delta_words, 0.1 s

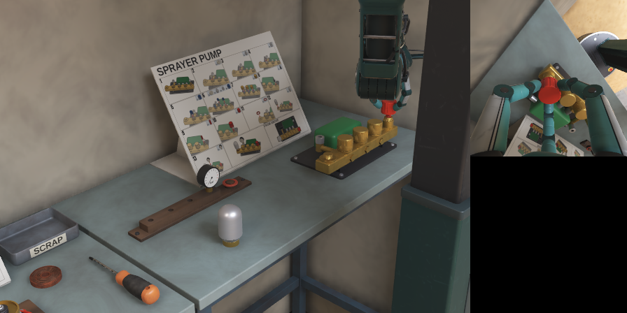R 379 591 1517, 0 100 -1, -46 0 -89, 32, tips 0 -23 152, 22 13 152, -22 13 152. Base. Camera 707, -1 44 90, 100 3 0

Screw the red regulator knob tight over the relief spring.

R down 9 tipaway 0 close 15t500512495i483490492m518492492 B500500500
